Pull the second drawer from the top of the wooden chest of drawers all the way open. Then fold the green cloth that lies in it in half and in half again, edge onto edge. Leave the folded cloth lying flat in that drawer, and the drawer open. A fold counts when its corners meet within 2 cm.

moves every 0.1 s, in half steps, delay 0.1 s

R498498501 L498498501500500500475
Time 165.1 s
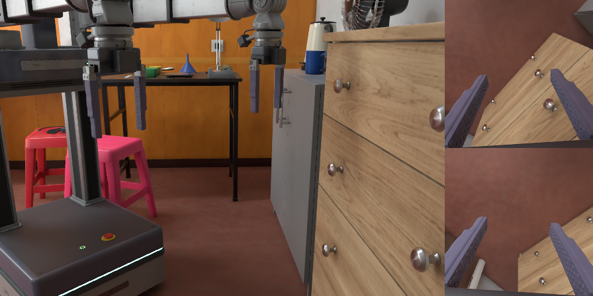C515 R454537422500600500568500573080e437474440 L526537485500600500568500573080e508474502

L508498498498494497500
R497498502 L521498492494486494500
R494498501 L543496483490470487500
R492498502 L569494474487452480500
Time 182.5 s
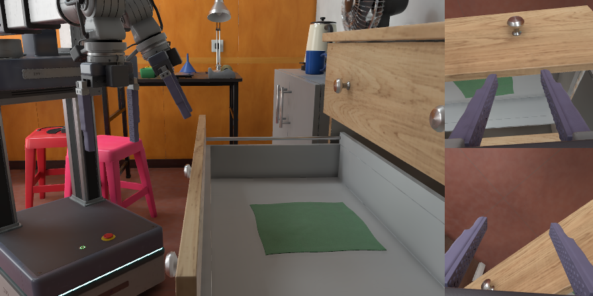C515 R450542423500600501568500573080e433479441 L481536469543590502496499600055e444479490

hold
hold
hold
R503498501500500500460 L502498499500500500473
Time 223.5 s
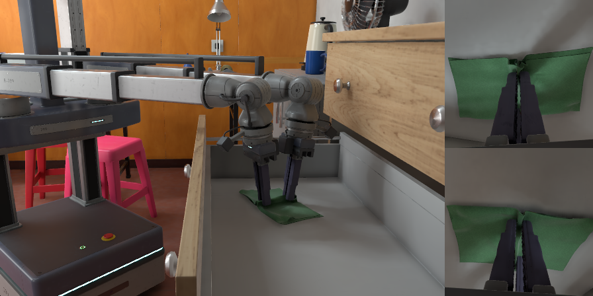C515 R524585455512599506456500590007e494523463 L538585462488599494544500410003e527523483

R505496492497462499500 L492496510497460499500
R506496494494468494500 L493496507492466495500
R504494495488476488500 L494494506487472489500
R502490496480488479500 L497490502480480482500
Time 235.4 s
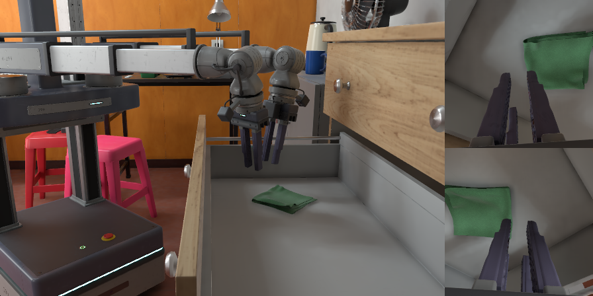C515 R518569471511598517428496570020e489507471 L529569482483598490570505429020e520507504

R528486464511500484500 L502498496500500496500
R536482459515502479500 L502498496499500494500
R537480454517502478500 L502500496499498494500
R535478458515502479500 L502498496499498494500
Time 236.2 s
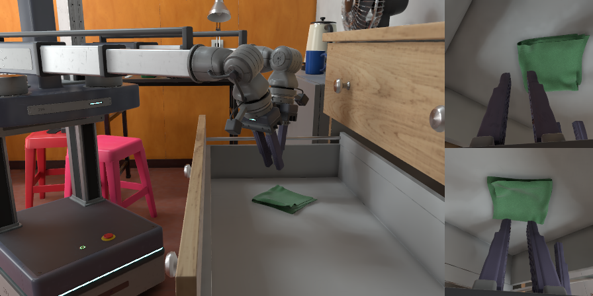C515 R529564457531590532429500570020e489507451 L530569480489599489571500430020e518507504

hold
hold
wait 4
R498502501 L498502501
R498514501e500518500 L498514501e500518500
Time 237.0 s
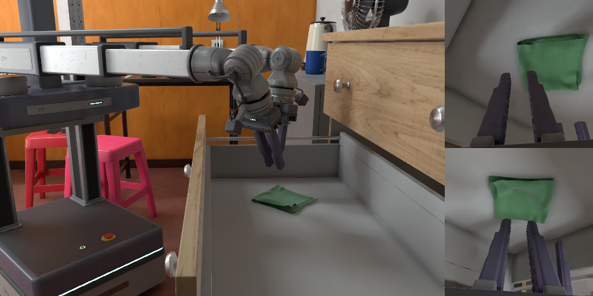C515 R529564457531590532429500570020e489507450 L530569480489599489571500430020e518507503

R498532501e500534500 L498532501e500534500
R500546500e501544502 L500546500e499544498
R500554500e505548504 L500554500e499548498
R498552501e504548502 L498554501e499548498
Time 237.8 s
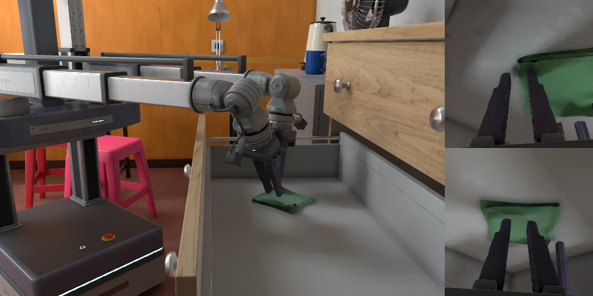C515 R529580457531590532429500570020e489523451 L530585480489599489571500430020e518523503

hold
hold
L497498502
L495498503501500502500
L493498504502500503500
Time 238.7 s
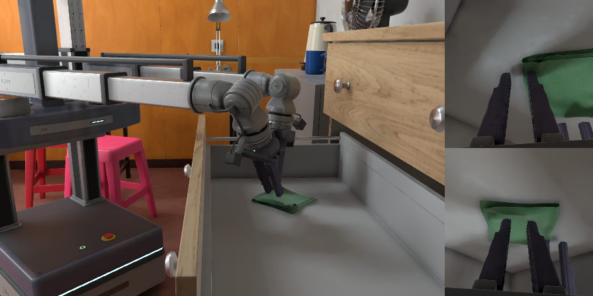C515 R529579457531590532429500570020e489523451 L529585482487599491571503429020e518523504

hold
L498498501
hold
hold
L496496493499500503500
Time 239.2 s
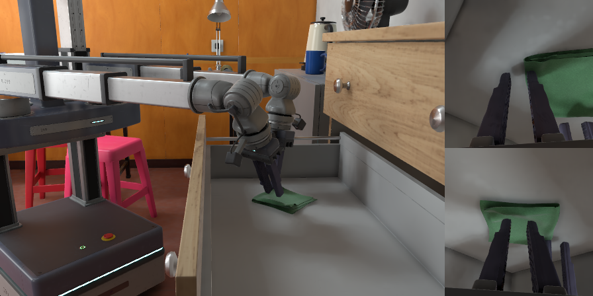C515 R529579457531590532429500570020e489523451 L528585482486599491570503429020e518523504

L491494485496500505500
L487492471493500507500
L484494463493500507500
L486500469502500496500
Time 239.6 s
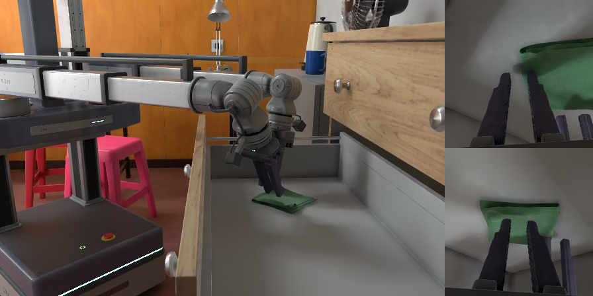C515 R529579457531590532429500570020e489523451 L527584478482598488570504429020e519523502

L492506484514500484500
L497506495519500481500
L499502498517500482500
L498500501513500487500
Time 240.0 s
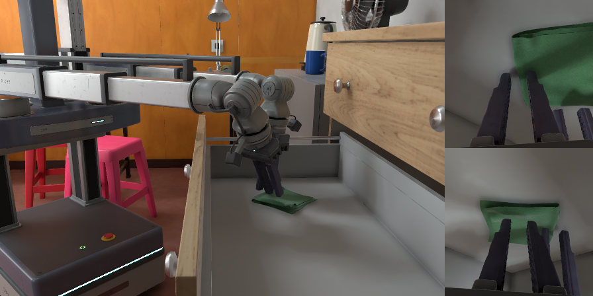C515 R529579457531590532429500570020e489523451 L525586474490599495570504429020e514523495

L498498501508500490500
L500498500504500495500
hold
hold
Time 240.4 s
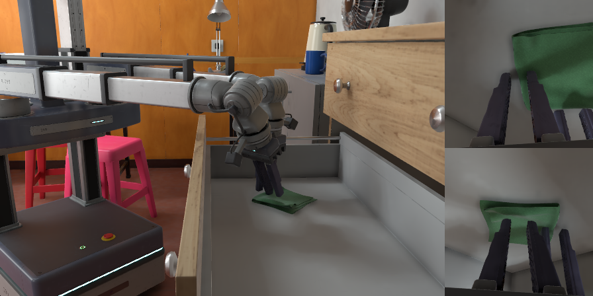C515 R529579457531590532429500570020e489523451 L525586474497600502571503429020e510523491

hold
R500498500
R500500500 L499500503
hold
L498500501
hold
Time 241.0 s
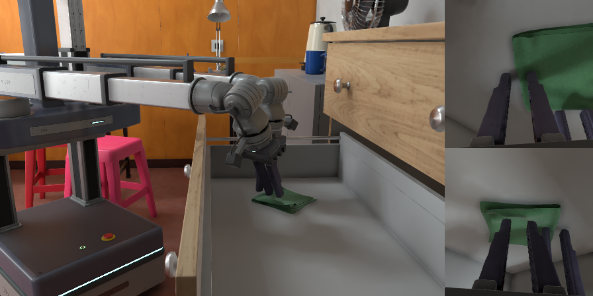C515 R529580457531590532429500570020e489523450 L525586474497600502571503429020e510523491

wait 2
L497498502
hold
L496498505
L496498505
L494498506
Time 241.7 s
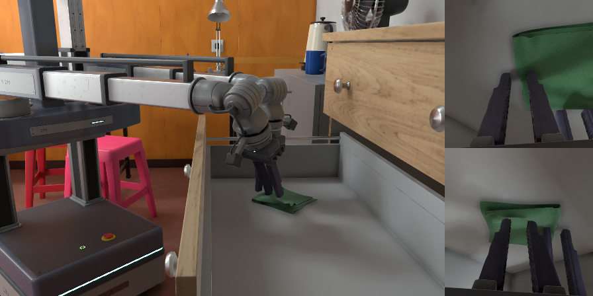C515 R529580457531590532429500570020e489523450 L525586475497600502571503429020e509523492

L493498504
L495498503
L497498502
hold
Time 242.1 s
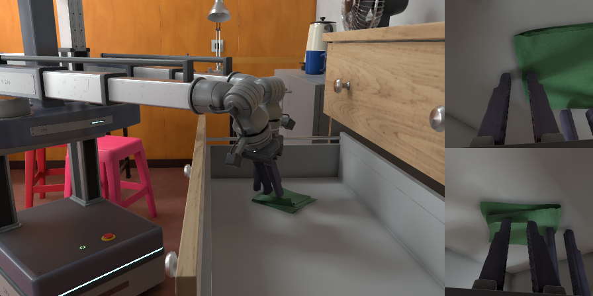C515 R529580457531590532429500570020e489523450 L524586476497600502571503429020e508523492

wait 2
L500498500
L503498498
L504498495
L506498494
L506498494
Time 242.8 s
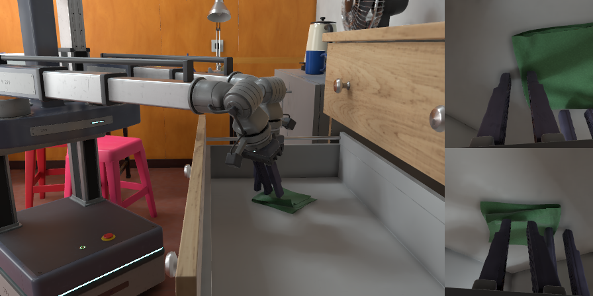C515 R529580457531590532429500570020e489523450 L524586475497600502571503429020e509523492

L506498494
hold
L503498498
hold
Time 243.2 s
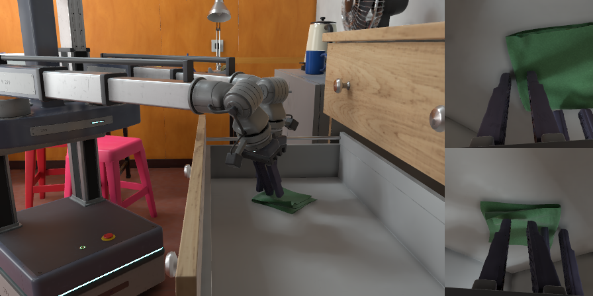C515 R529580457531590532429500570020e489523450 L525586474497600502571503429020e510523491

hold
hold
L498498501499500503500
R499498503 L500496500494500506500
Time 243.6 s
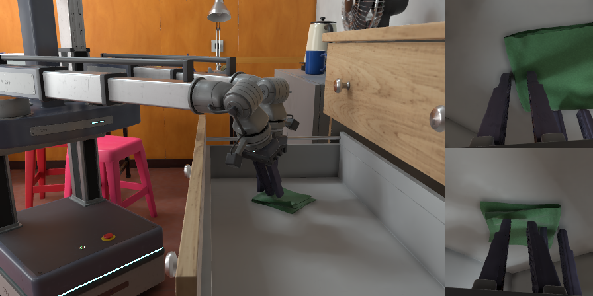C515 R529580457531590532429500570020e489523450 L526586474497600502571503429020e510523491

R502498503 L503496501487500513500
R506498506 L505492501480498517500
R513498506497502499500 L512490500478498518500
R520498509495502499500 L521486496479500515500
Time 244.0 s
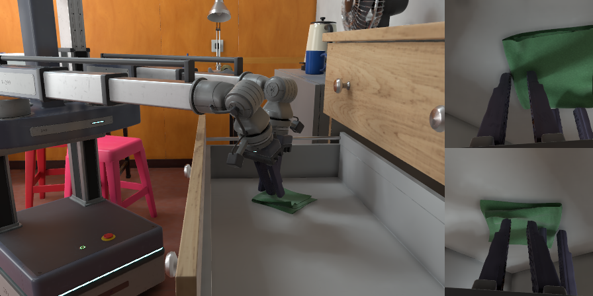C515 R530580457531590532429500570020e489524451 L527586474487599492571503430020e515524495

R522500510493502500500 L537488491483500506500
R523500507493502500500 L549492489487498498500
R522504505489502502500 L551496492490496492500
R520508506487502506500 L552496497492496491500
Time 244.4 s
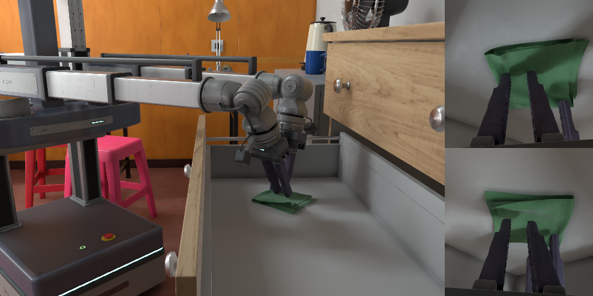C515 R535581459532591527430503571020e493523454 L535584472484597481571498430020e525523500

R513514506482502513500 L540496501495498491500
R504514500481500519500 L525496503496498493500
R494512494483500518500 L511496503
R487508487487500513500
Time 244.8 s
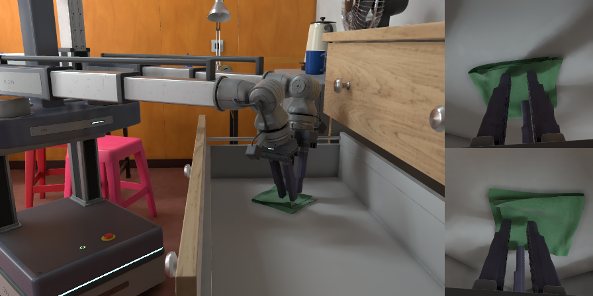C515 R538584459523596516430505571020e500523461 L542584472489597477572492431020e529523501

R484502482491500508500
R484500482
R487498487498500501500
R490498492498500501500
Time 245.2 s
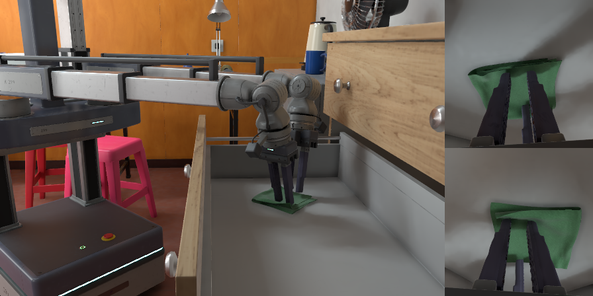C515 R535585456518598510430505571020e502523461 L543584472490597477572492431020e530523502

R495498496
hold
L498496501
hold
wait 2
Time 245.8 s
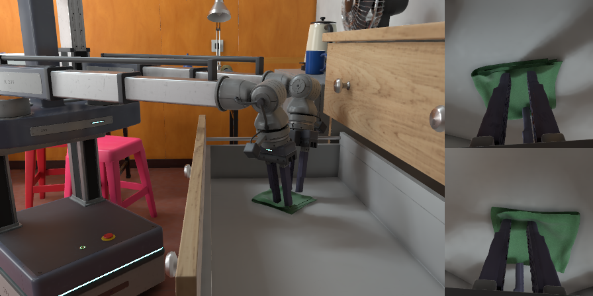C515 R534585455517598510430505571020e501523461 L542584472490597477572492431020e530523502

hold
L498498501
R498500501 L498500501
R498502501 L498502501
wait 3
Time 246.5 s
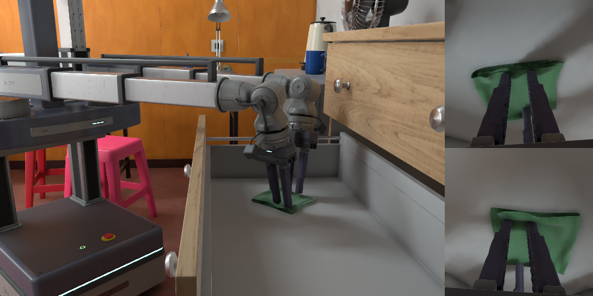C515 R534586455517598510430505571020e501524461 L542585472490597477572492432020e529524502

R500496500
R500488500e500492500 L500488500e502492499
R500476500e500480500 L500476500e502480499
R498462501e500466500 L498462501e502466499
R498450501e497458499 L498450501e501458502
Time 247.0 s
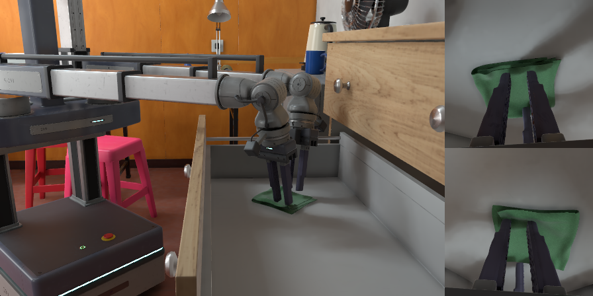C515 R534584455517598510430505571020e501523461 L543583472490597477572492431020e530523502

R498440501e495454499 L498440501e502454503
R497436499e493452497 L498436501e503452505
R497436499e495454499 L498436501e502454503
R498438501e497454499 L500438500e503454501
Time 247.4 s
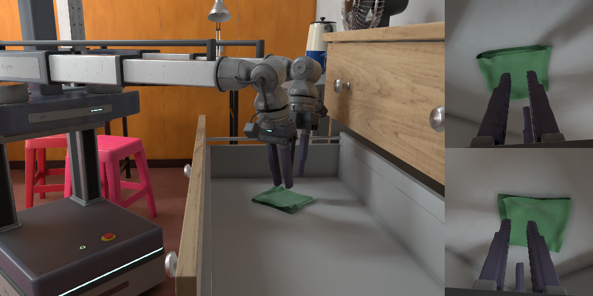C515 R534573455518598510430505571020e501513461 L542573472489596476572491432020e530513503

R500438500e500454500 L500438500e503454501
R500438500e500454500 L498438501e502454499
R498438501e500452500 L498438501e500452500
R498436501e497452499 L497438499e502452499
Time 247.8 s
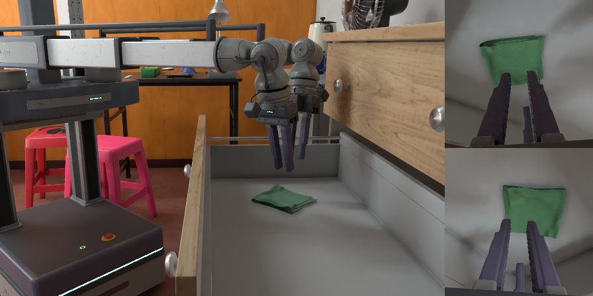C515 R534563455518598510430505571020e500503460 L543563472489596476572491432020e530503503

R498438501e498452501 L497438499e502452499
R498438501e500454500 L498438501e502454499
R498438501e500454500 L498440501e503454501
R498438501e499452498 L500438500e503452501
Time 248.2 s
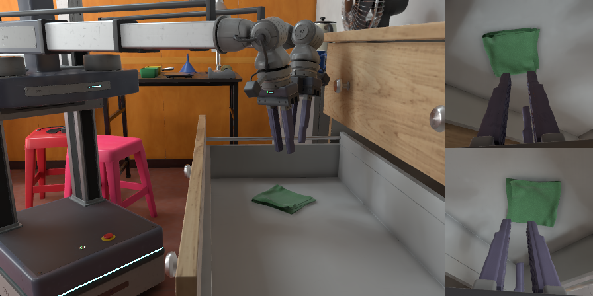C515 R534553455518598510430505571020e500493461 L542553472489596476572491432020e530493503

R500438500e499454498 L498438501e503454501
R500438500e500454500 L498440501e502454499
R498444501e501452502 L498444501e501452497
R498454501e504458502 L497456499e499458494
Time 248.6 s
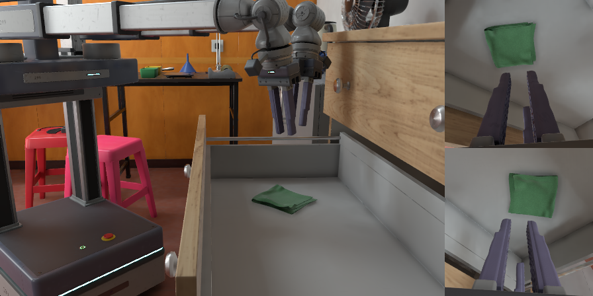C515 R534545455518598510430505571020e501483460 L543544472489596476572491432020e530483503

R498470501e501474502 L497472499e500474496
L498488501
hold
hold
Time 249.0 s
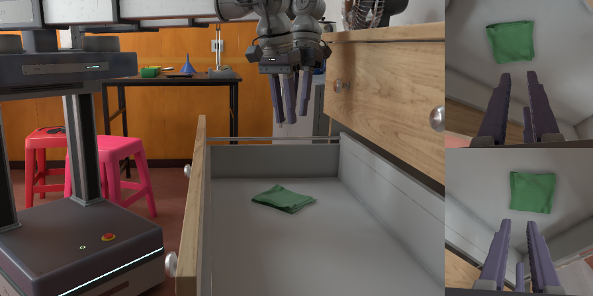C515 R534539455517598510430505571020e501477461 L542538472490597477572492431020e529477502

hold
hold
hold
hold
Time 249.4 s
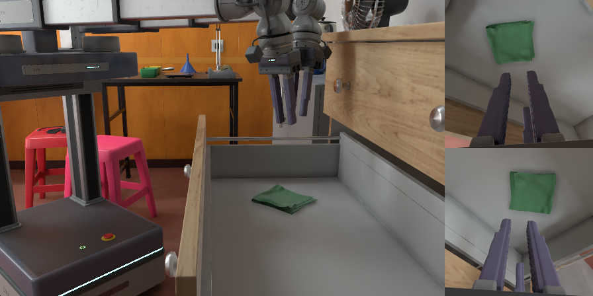C515 R534539455517598510430505571020e501477461 L542538472490597477572492431020e529477502

hold
hold
hold
hold
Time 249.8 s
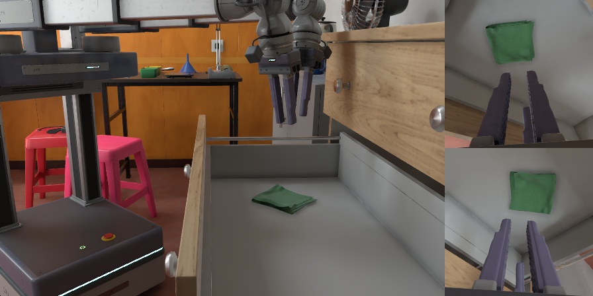C515 R534539455517598510430505571020e501477461 L542538472490597477572492432020e529477502

done
